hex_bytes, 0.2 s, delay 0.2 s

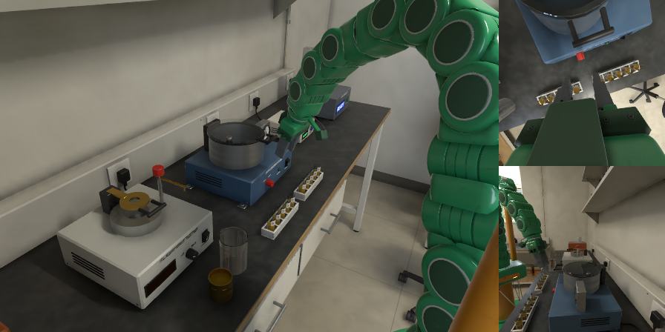R 118 467 945, -20 94 29, 64 -10 76, 40. Camera 653, 1 49 87, 100 -2 0

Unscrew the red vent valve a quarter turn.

7F38128A581286A776946
